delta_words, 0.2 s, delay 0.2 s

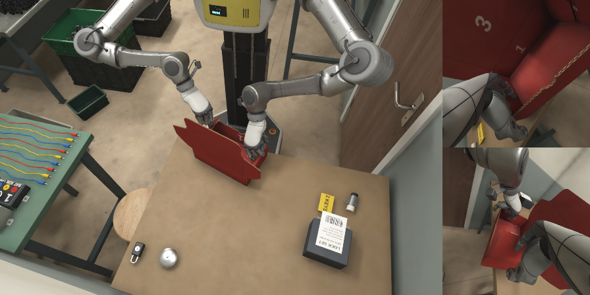R -122 826 652, 0 100 0, 62 0 -78, 26, tips 14 20 134, 16 77 136, 7 47 80, -11 44 71. L 85 910 556, 41 91 -3, 48 -19 86, 44, tips 12 -10 134, 16 -92 135, 7 -47 81, -10 -43 71. Base. Camera 1808, -6 84 53, 100 7 0

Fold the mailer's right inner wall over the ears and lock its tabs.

R right 17 down 36 near 22 tipaway 0 open 3t500499500i500506500m500500500r500500500 L right 4 down 14 away 1 tipaway 3 tipright 1 close 1t500500500i499501500m500500500r498497504 B500500500
